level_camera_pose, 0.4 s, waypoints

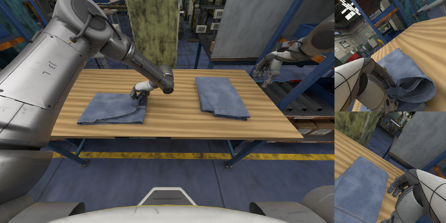R 405 275 425, 0 100 0, 18 0 98, 63, tips 12 11 134, 25 91 136, 6 90 136, -11 91 132. L -166 469 518, -24 97 0, 97 24 0, 28, tips 15 -32 134, 25 -74 135, 6 -77 135, -11 -73 131. Base. Head 0 49. Camera 525, 0 75 66, 100 0 0
R601569356500600500518500598063t500500500i500500500m500500500r500500500 L459617379476597500597524500028t500500500i500500500m500500500r500500500 B500500500 E500500

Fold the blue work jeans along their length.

R601569356500600500518500598064i500499500m500499500r500500499 L459617379477597500597523500017t500493499i500506499m500503499r500504500
